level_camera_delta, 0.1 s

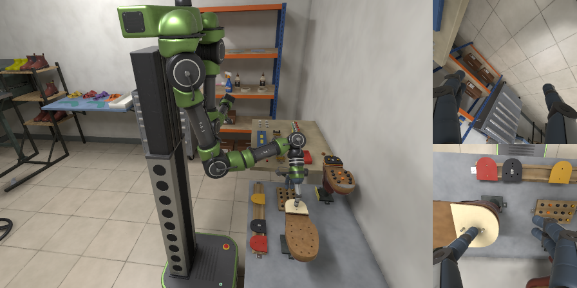R 310 689 779, 0 100 0, 2 0 100, 91, tips 0 -55 145, 12 53 146, -12 53 146. L 21 698 1534, 6 88 48, -79 33 -51, 126, tips 0 75 145, 12 -74 147, -12 -74 147. Base. Camera 1703, -2 48 88, 100 3 0

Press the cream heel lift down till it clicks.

R500517500500500500501t500499500i500500500m500501500 L500500500 B500500500
